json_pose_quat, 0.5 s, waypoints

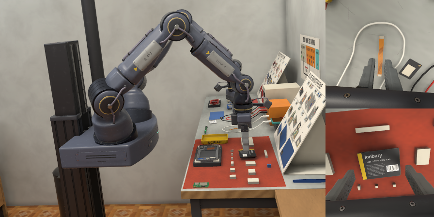R 529 -84 829, 1 0 -100, 0 -100 0, 87. L 507 278 841, -1 0 -100, -39 92 0, 16. Base. Camera 486 -1441 1286, -18 96 -22, 98 16 -10
{"right": {"position": [0.529, -0.084, 0.829], "rotation": [0.001, 1.000, -0.002, 0.004], "gripper": 0.087}, "left": {"position": [0.507, 0.278, 0.841], "rotation": [0.003, 0.200, -0.980, -0.001], "gripper": 0.016}, "base": [0.000, 0.000, 0.000]}

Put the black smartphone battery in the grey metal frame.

{"right": {"position": [0.529, -0.085, 0.829], "rotation": [0.001, 1.000, -0.001, 0.004]}, "left": {"position": [0.508, 0.282, 0.819], "rotation": [0.002, 0.219, -0.976, 0.001]}}
